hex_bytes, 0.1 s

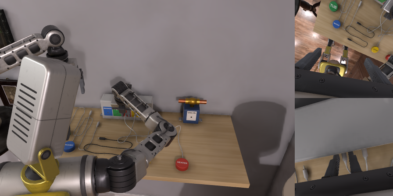R -126 764 994, 4 94 34, 99 0 -11, 23. L -308 466 752, 0 100 0, 100 0 10, 110. Base. Camera 1698, -1 56 83, 100 2 0

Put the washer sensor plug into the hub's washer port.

7FA7B9757800800800C9F800800800800800800000800800800
